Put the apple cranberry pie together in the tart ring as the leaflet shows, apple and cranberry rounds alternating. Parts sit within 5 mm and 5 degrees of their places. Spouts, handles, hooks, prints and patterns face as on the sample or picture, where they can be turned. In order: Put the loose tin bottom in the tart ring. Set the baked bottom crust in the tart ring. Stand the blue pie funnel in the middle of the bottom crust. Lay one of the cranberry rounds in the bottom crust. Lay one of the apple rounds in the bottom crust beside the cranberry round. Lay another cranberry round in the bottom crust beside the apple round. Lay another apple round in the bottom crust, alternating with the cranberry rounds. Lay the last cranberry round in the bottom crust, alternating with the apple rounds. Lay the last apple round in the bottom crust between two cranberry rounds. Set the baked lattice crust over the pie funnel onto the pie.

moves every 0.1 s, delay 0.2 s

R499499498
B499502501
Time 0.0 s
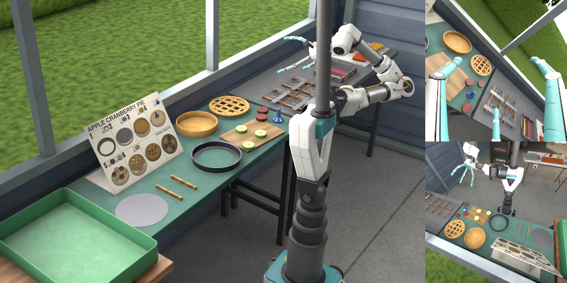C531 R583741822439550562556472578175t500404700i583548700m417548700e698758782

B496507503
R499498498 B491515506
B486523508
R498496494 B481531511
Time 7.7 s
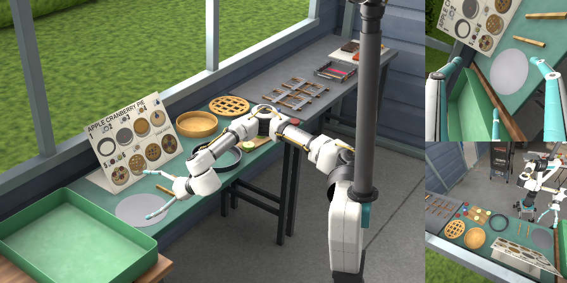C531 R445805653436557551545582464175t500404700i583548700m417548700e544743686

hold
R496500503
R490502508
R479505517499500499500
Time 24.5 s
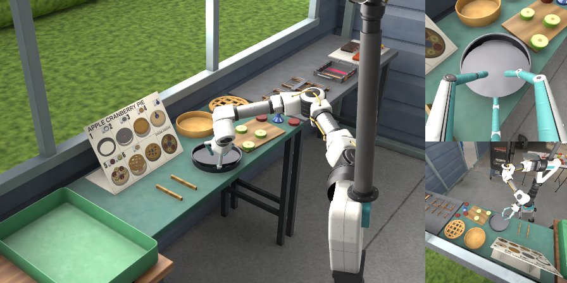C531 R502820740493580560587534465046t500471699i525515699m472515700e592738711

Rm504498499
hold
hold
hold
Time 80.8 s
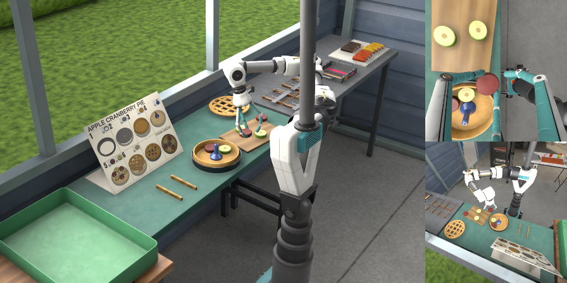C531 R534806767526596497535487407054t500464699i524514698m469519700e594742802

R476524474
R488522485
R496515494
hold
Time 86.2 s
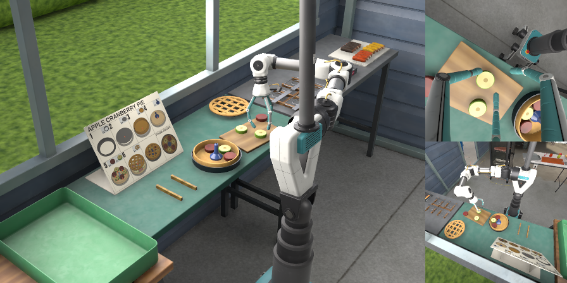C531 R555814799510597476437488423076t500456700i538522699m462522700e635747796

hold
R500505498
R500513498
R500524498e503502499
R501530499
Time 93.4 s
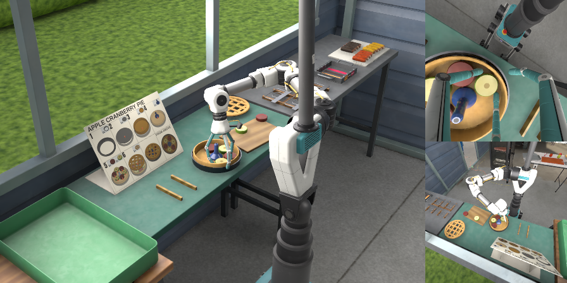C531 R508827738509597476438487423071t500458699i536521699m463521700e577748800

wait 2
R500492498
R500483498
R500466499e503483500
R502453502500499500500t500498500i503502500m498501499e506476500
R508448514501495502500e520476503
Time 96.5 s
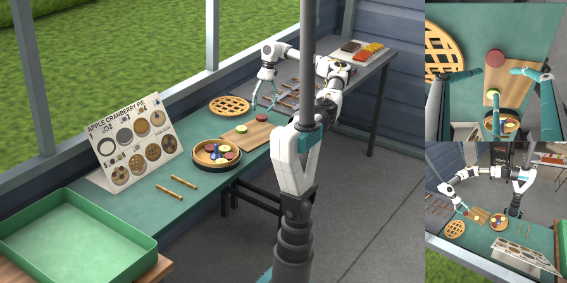C531 R553814839484597480538487408076t500456699i538522699m461523700e634748797

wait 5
R499498498
hold
hold
R500505498
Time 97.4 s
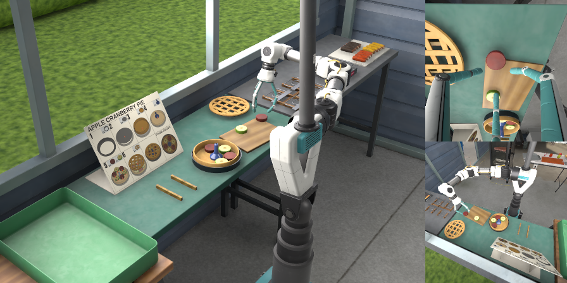C531 R553814840484597480538487408076t500456699i538522699m461523700e634748797

R500513498
R500524498
R500530498
R500528498
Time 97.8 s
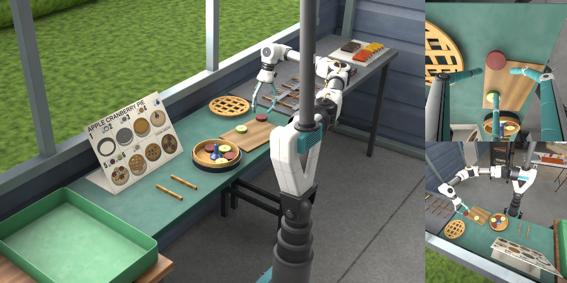C531 R553817840484597480538487408076t500456699i538522699m461523700e634749797

R500521499
R500511499
hold
hold
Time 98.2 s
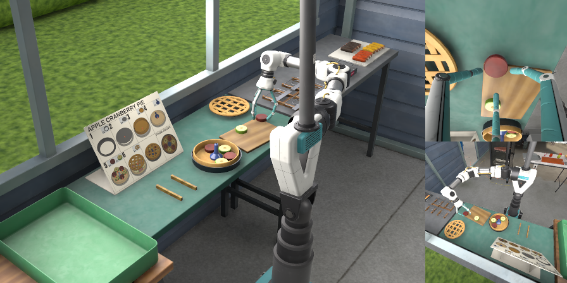C531 R553826840484597480538487408076t500456699i538522699m461523700e634751797

Rt500503500i498499500m502498500
Rt500508500i493496500m507496500
Rt500501500i499499500m501499500
Rt500505500i493496500m507496499
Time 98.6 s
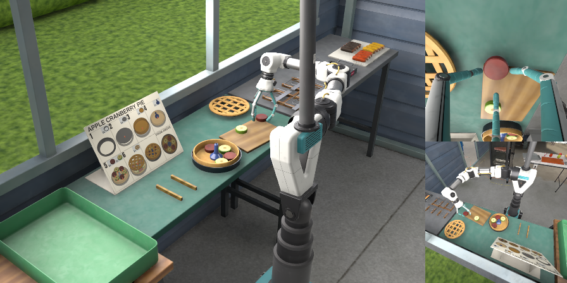C531 R553827840484597480538487408070t500459699i536521699m463521700e634751797

Rt500506499i492495499m508496498
hold
Rt500507499i493495499m506497499
Ri494493499m503498500
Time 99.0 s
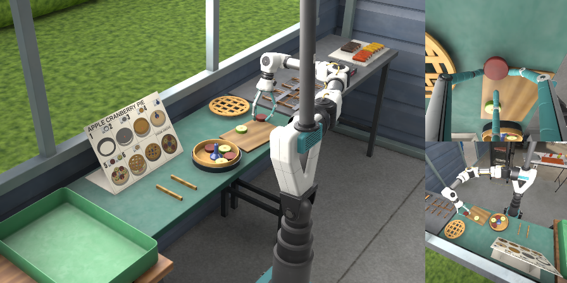C531 R553827840484597480538487408058t500463699i531520699m472516698e634751797

hold
hold
R500491498
R500482498
R500466498e497490502
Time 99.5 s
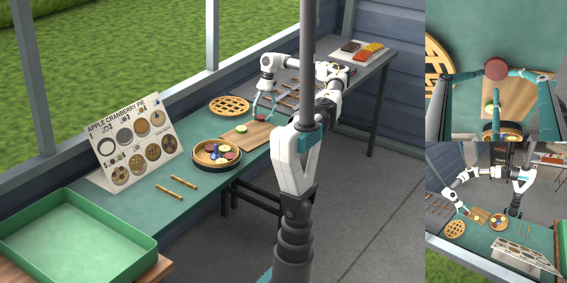C531 R553827840484597480538487408055t500464699i531520699m475514698e634751797

R499453496
R492447486
R483451473
R473466459499500500500t500506499i495492498
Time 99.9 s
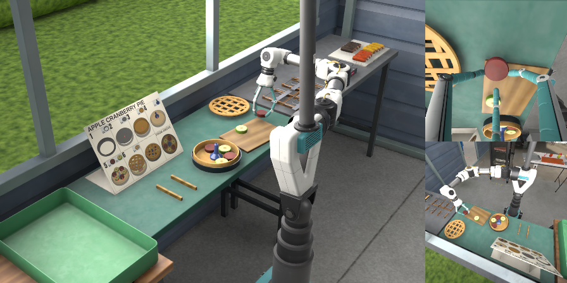C531 R553816839484597480538488408055t500464699i531520699m475514698e634747797

R466481450
R462492444
R461496442
R460497441e486498505
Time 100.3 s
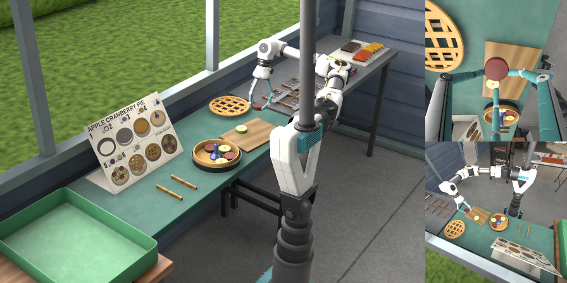C531 R544806827484597480538487408054t500464699i531519699m475514698e632746797

R461498441e484496505
R461499441
R461499441
R461499441
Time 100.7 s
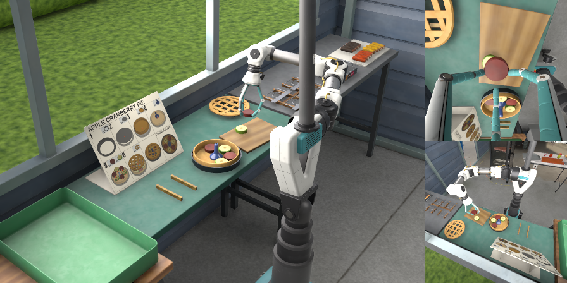C531 R531805808484597480538487408054t500464699i531519699m475514698e627745799

R461498441
R461498441
R461498441e462496506
R461498441e459495505
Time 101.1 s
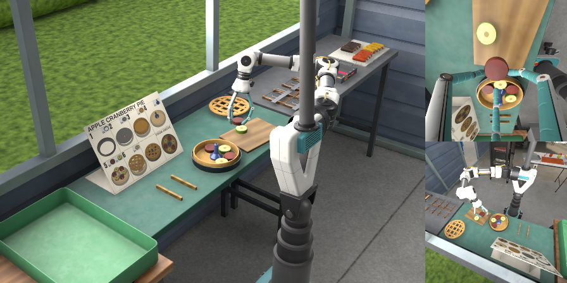C531 R518805788484597480538487408054t500464699i531519699m475514698e616744801

R461498442e454494503
R461498442e451494501
R461498442
R461499441
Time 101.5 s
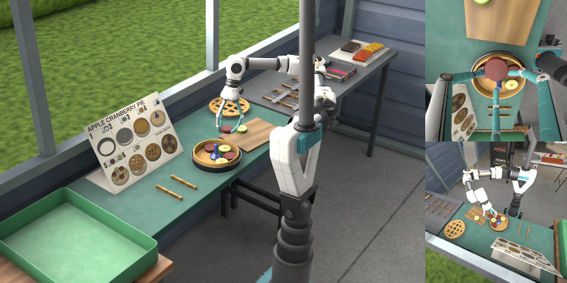C531 R505805769484597480538487408054t500464699i531519699m475514698e600742803

R462501442
R465510447
R470520455i495492499
R481525470
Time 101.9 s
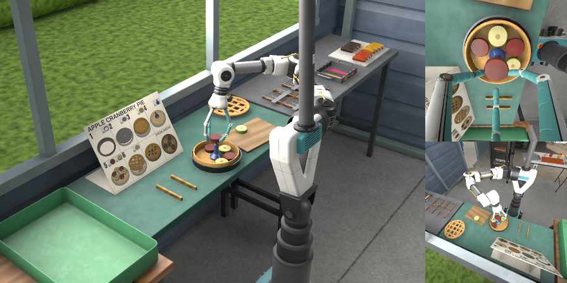C531 R492806751484597480538487408054t500464699i531519699m475514698e582741801

R490523484
R497514493
hold
R500501498
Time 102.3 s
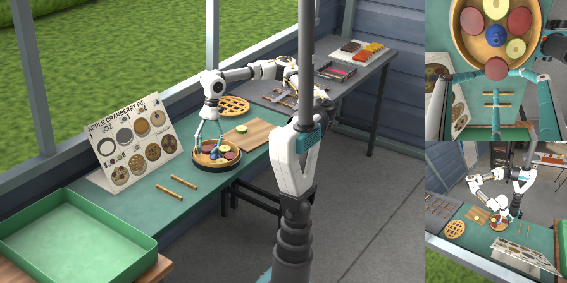C531 R486813741484597479538487408055t500464699i532519699m475514698e574744799

hold
hold
hold
hold
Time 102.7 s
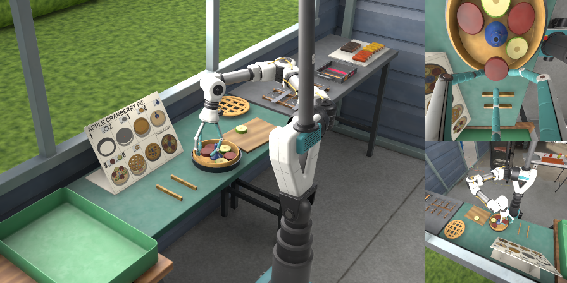C531 R486814741484596479538487408055t500464699i532519699m475514698e574744799

R501506499
R501514500501500500500
R501526500e502510501
R501531500e502512501
R501529499
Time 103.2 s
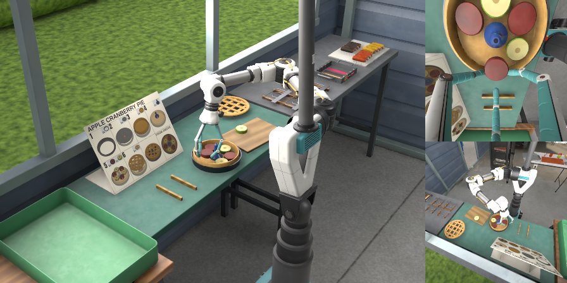C531 R486818741484597480538487408055t500464699i532519699m475514698e574746799

R501522499
R500512499
Rt500504500i496494499
Rt500501500i498498500
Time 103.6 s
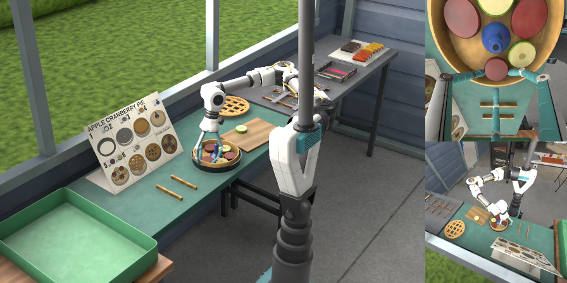C531 R486827741484597480538487408055t500464699i532519699m475514698e574749799

Rt500499500i501500500
Rt500499500i501501500m499501500
Rt500498500i502501500m498501500
Rt500498500i502501500m497502500
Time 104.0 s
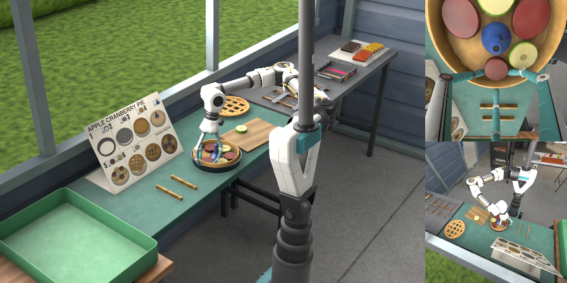C531 R486827741484597480538487408057t500462699i533520700m475515698e574749799

Rt500496500i504502500m493504501
Ri503501500m492505501
Ri501500500m493504501
hold
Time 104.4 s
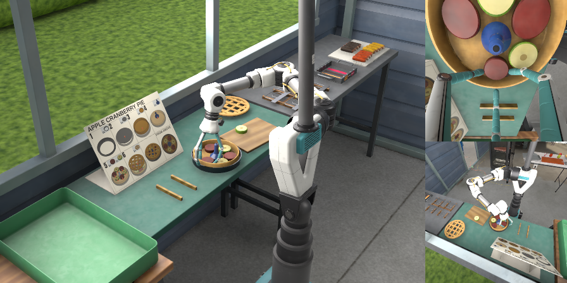C531 R486827741484597480538487408067t500459699i536521699m468518699e574749799

Rm498501500
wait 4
R500500499
hold
hold
R500492499
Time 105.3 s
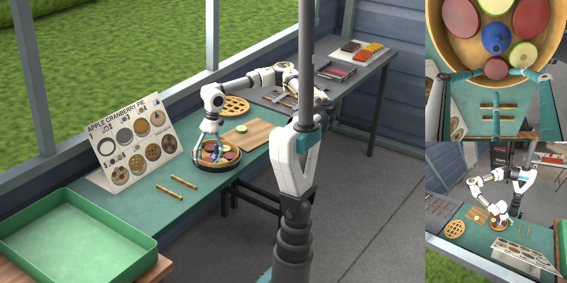C531 R486827741484597480538487408070t500458699i536521700m464521699e574749799

R501483499
R501466499
R502453502500501500500t500497500i502501500m497501500
R508449513500506500500
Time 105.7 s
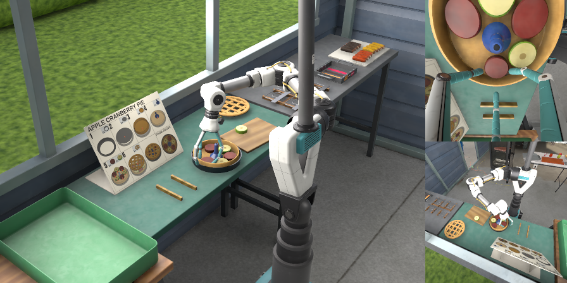C531 R486823741484597480538487408070t500458699i536521700m464521699e575748799

R516454527500512500500
R524469541500517500500
R529482550500521500500e553494507
R532493555500523500500e556498505
